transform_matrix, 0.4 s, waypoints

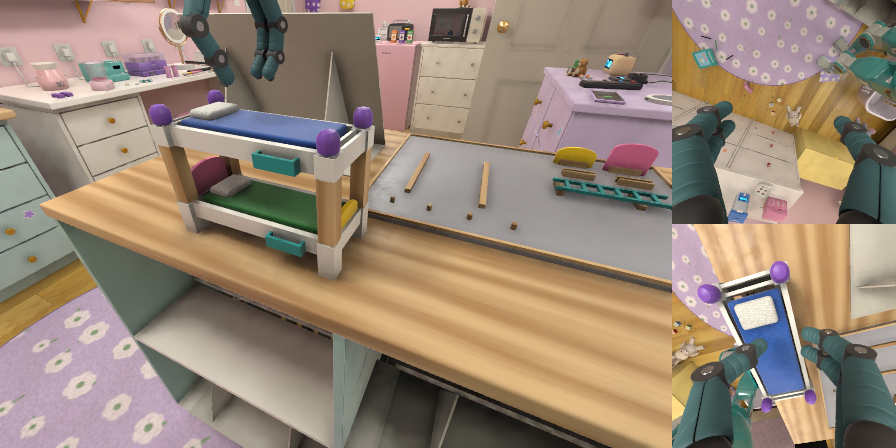R 524 -269 1009, 0 -1 -100, 13 -99 1, 37, tips 0 -27 145, 12 27 147, -12 27 147. L 301 390 1097, 0 0 -100, -76 -65 0, 112, tips 0 66 145, 12 -64 147, -12 -64 147. Base. Head -46 35. Camera 170 -63 1058, 57 -59 -57, -72 -70 0
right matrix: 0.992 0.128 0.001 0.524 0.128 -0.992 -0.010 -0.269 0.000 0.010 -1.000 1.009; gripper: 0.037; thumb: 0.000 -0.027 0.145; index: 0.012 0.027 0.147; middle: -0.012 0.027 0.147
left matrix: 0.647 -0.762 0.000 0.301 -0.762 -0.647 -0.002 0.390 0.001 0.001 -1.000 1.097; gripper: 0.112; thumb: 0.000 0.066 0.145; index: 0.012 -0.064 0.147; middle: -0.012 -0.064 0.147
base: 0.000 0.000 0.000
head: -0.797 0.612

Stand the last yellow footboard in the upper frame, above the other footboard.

right matrix: 0.937 -0.348 0.002 0.472 -0.348 -0.937 -0.001 -0.361 0.002 0.000 -1.000 1.009; gripper: 0.022; thumb: 0.000 -0.019 0.144; index: 0.012 0.019 0.146; middle: -0.012 0.019 0.146
left matrix: 0.647 -0.763 0.000 0.300 -0.763 -0.647 -0.001 0.389 0.001 0.000 -1.000 1.097; gripper: 0.113; index: 0.012 -0.065 0.147; middle: -0.012 -0.065 0.147
